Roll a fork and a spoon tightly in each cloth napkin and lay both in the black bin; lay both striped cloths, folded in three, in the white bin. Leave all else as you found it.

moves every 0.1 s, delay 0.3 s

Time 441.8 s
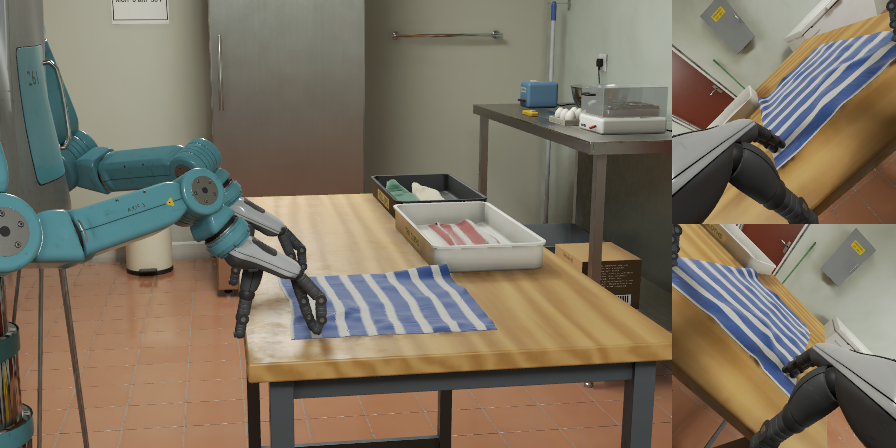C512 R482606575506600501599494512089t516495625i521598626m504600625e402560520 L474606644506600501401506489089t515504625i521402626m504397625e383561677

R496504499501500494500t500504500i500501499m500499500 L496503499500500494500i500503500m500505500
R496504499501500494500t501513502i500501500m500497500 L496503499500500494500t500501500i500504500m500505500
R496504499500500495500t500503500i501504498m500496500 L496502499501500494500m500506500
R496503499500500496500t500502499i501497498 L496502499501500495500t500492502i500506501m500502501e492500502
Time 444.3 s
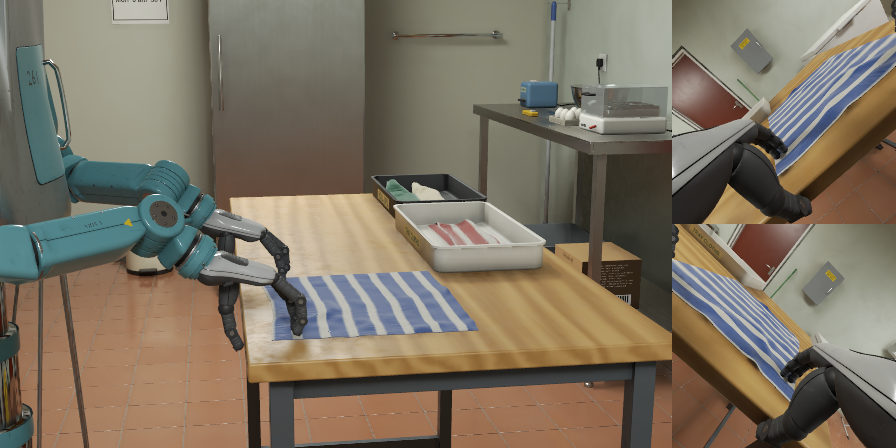C512 R478608574525597503596475511065t515508624i521587625m504589625e391562517 L470608643525597503404525488065t515492624i521412626m504410625e371562677

R497501500501500498500m500495500 L499501500500500498500t501478496i500514498m500509499
R497501500501500498500i500495500m500495500 L499502501500500497500t501484497i500510499m500506500
R498501499500500497500m500495500 L499502501501500497500t500503500i500499500m500501501
R498501499500500497500i500495500m500495500 L499502501501500497500t500503500i500498500m500501501
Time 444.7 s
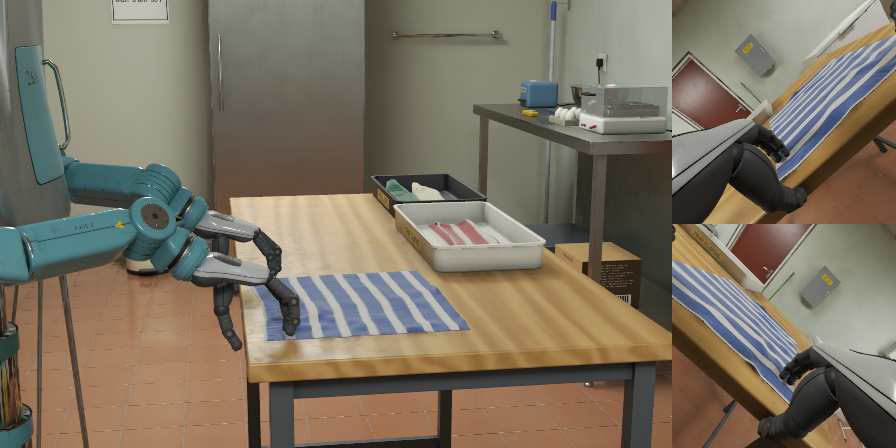C512 R477607574529596503595471512060t515508625i521581625m504585626e388562517 L468607643529596503405529489044t515481624i521422625m504421624e368562677

R497501500501500497500m500495500 L499502500500500497500t500498500i500501500m500500501
R496501500501500496500i500495500m500494500 L498502500500500497500t500490499i500506500m500502500
R496501500500500496500 L496501500501500497500t501481496i500512498m500504499
R496501500500500496500i500496500m500494500 L496501500501500496500t501483496i499511498m500506499
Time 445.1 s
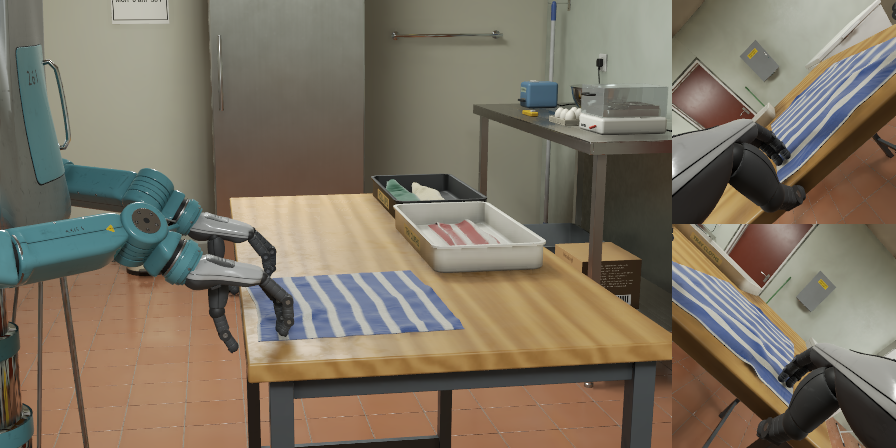C512 R476607574533594504594467511056t515507625i521576626m504580626e385562517 L467608643533594504406534489043t515482624i521424625m504424625e365562676

R496501500501500495500m500494500 L497501500500500495500t502477493i499515496m500508498
R497501499501500494500t500506500i500496499m500498499 L499502500501500494500t501484496i500510498m500505499
R497502499501500494500t500501500i500498500m500498500 L499502500501499494500t501490498i500505499m500502500
R497501499501501493500t500506500i500496500m500494500e490500502 L499502501501499493500t500496500i500501501m500499501
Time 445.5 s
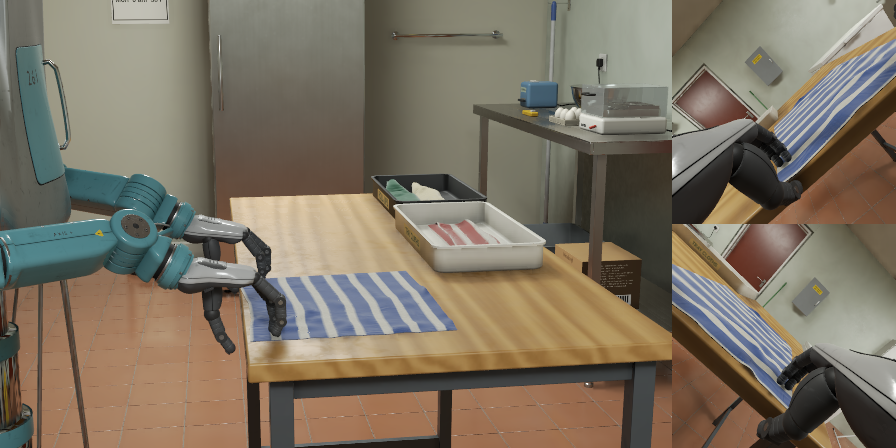C512 R474607574539592505591461511051t515507625i521572626m504574626e381562517 L465608643539592505409539489027t515472623i521432624m504428624e361562675

R497501500501501493500t500509500m500495500 L499502501501500493500t500500501i500499501
R496501500501500492500t500513500i500495500m500494500 L498502500501500492500t500500501
R496501499501500491500t500513500m500495500 L497502500501500491500t500498500i500500501m500501501
R496501500501500492500t500510500i500499500m500498500 L496501500501500491500i500501500
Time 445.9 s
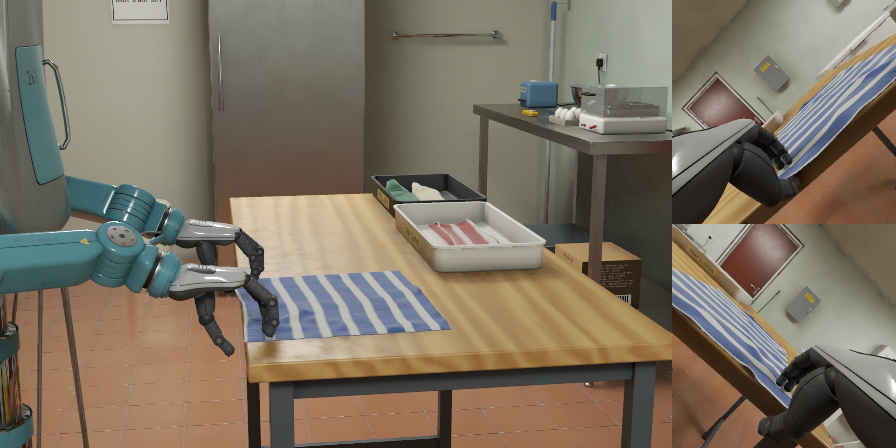C512 R473608574548588505587452510042t515511625i521568625m504570626e377562518 L464608643547588506413548489020t515469623i521436624m504431624e357562672

Rt501508498i500493498m500495498 L498501500501500495500i500502500m500502500
Rt500501500i500499500m500497499 Lt500497500i500503500m500502500
R500501500500500499500t500501500m500499500 Lt500496500i500503500
Rt500508498i500497499m500498499 Lt500498500
